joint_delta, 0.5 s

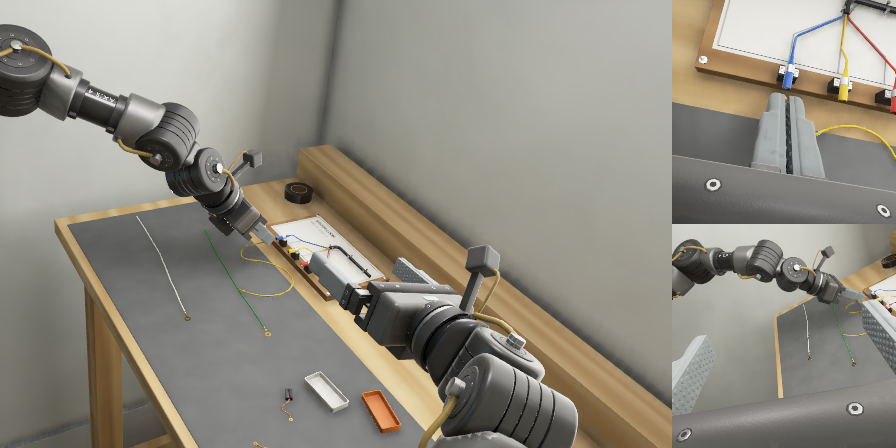R joints 67 47 -30 85 -63 39 -103, 603 -232 294, 17 98 -7, 95 -18 -27, 110. L joints 100 17 -124 67 -35 -11 -42, 800 184 39, 68 -8 -73, -12 -99 0, 1. Torso joints 652. Camera 100 -673 738, 61 60 -51, 75 -65 14

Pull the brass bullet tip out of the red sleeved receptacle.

L495490499471505518487499
